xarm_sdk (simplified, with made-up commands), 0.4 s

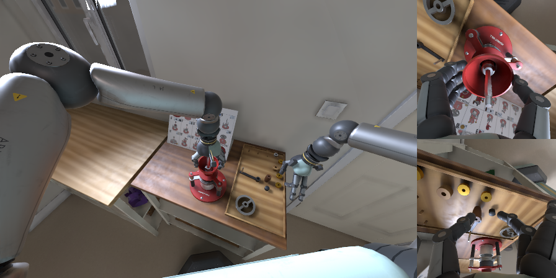R 422 -417 96, 4 25 -97, -99 10 -1, 40, tips 0 -30 145, 23 102 129, 0 28 147, -23 102 129. L 485 -60 190, 1 -1 -100, 1 100 -1, 85, tips 0 54 145, 23 -43 147, 0 -48 147, -23 -43 147. Base. Camera 136 -14 698, 70 -9 -71, -13 -99 0
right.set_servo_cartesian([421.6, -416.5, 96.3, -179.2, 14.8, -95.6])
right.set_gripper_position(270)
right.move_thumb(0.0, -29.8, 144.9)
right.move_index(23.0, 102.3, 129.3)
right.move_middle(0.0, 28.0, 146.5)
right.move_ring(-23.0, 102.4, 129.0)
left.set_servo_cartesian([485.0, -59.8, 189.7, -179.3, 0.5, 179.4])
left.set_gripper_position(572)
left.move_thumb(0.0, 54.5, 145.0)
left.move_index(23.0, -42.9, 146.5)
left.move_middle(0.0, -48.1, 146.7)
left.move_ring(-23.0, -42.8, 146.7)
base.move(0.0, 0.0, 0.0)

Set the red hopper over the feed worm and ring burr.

right.set_servo_cartesian([421.4, -416.4, 96.4, -179.2, 14.8, -95.6])
right.set_gripper_position(272)
right.move_thumb(0.0, -29.7, 144.9)
right.move_index(23.0, 102.6, 129.0)
right.move_middle(0.0, 28.6, 146.5)
right.move_ring(-23.0, 102.4, 128.9)
left.set_servo_cartesian([483.2, -58.9, 187.2, -179.2, 0.5, 179.3])
left.set_gripper_position(475)
left.move_thumb(0.0, 34.6, 144.5)
left.move_index(23.0, -34.8, 146.1)
left.move_middle(0.0, -35.7, 146.2)
left.move_ring(-23.0, -33.3, 145.7)
